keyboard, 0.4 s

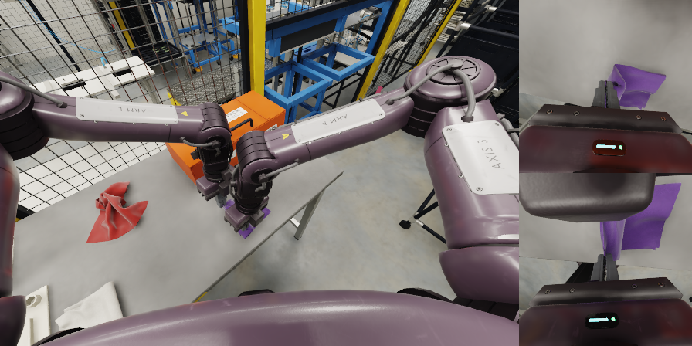R -45 537 217, -15 99 -5, 68 14 72, 4. L -119 538 292, -4 99 -16, 72 14 68, 3. Base. Head -6 53. Camera 619, 0 80 60, 100 0 0

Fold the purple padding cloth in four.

R> d1 f2 w3 x4 L> d1 f2 w3 x3
